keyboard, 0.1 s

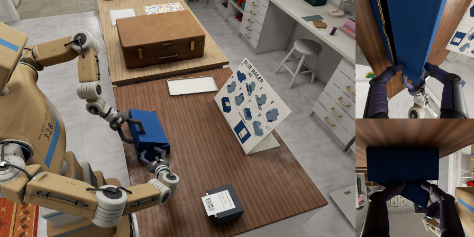R -121 920 622, -40 33 85, -91 -5 -41, 33, tips 0 -28 146, 0 21 146. L -173 876 674, 68 72 -15, 71 -59 39, 45, tips 0 28 145, 0 -34 147. Base. Camera 1865, 0 75 67, 100 -1 0

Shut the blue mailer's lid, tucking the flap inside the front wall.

R> thumb 0 1 0 L> a1 f6 x17
